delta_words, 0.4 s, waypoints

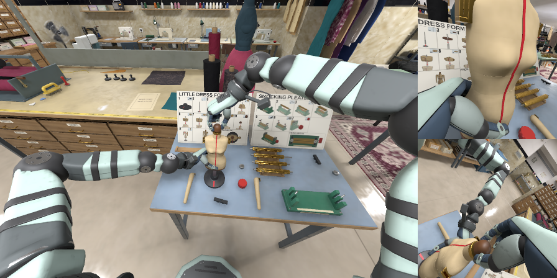R 29 293 353, -1 100 0, -99 -1 -11, 9, tips 9 24 105, 16 56 106, 5 37 58, -8 35 52. L 33 479 352, 83 53 -15, -18 1 -98, 56, tips 13 -8 105, 17 -80 107, 3 -74 105, -10 -74 102. Base. Head 5 44. Camera 620, 0 70 71, 100 0 0

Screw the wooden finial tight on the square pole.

R right 1 tipaway 0 open 6t505496500i496505500m500500500r500500500 L down 1 away 1 tipaway 0 close 15t499486499i500501500m500507499r500501500 B500500500
